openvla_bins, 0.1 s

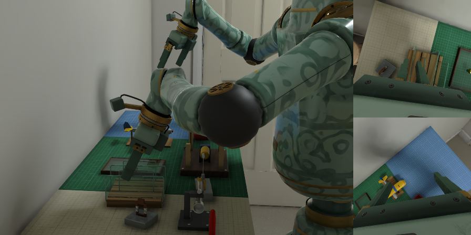R -20 -182 1493, -40 80 44, 51 -20 84, 110. L -105 118 952, -43 87 22, 3 -23 97, 20. Base. Camera 429, 1 -97 -25

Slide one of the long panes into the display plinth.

128 128 128 128 128 128 255 128 133 130 128 128 128 47 128 128 128
